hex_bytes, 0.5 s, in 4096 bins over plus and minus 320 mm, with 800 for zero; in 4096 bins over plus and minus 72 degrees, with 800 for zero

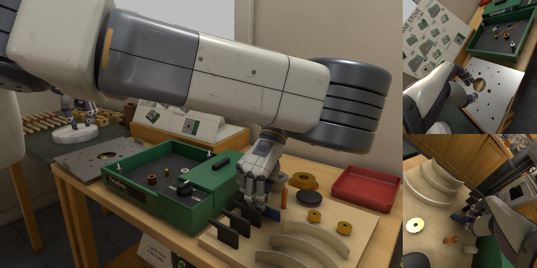R 120 356 528, -3 100 -3, -67 -4 -74, 0, tips 15 40 124, 24 55 125, 6 55 125, -10 40 64, -21 39 58. L -382 254 837, 0 100 0, -97 0 -25, 24, tips 15 -27 124, 24 -66 125, 7 -67 125, -10 -40 66, -21 -39 59. Base. Camera 1186, -1 34 94, 100 3 0

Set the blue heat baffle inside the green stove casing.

7FB80E6F9800800800FFF8018087FA7FE7F57FD7FF7F87FC8018007E78038037E9800800800800800800BF8800800800800800800800800800800800800800800800800800800
